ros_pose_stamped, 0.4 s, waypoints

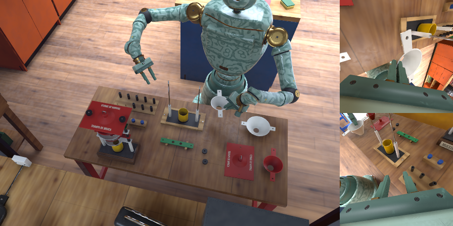R 519 -313 170, 26 68 -69, 93 -36 0, 36. L 478 142 144, -6 -53 -85, -8 -84 53, 4. Base. Camera 1379 319 1365, -49 -29 -82, -48 88 -3
right_pose: {position: {x: 0.5187, y: -0.3131, z: 0.1698}, orientation: {x: -0.756, y: -0.521, z: -0.325, w: 0.225}}
right_gripper: {position: 0.0362}
left_pose: {position: {x: 0.4777, y: 0.1416, z: 0.1440}, orientation: {x: 0.960, y: -0.047, z: -0.016, w: 0.276}}
left_gripper: {position: 0.0036}
base: {forward: 0.0000, left: 0.0000, turn_left: 0.000}

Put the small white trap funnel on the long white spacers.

right_pose: {position: {x: 0.5192, y: -0.3131, z: 0.1695}, orientation: {x: -0.756, y: -0.521, z: -0.325, w: 0.225}}
left_pose: {position: {x: 0.4780, y: 0.1417, z: 0.1437}, orientation: {x: 0.960, y: -0.047, z: -0.016, w: 0.276}}
left_gripper: {position: 0.0003}
base: {forward: 0.0263, left: -0.1058, turn_left: 0.204}
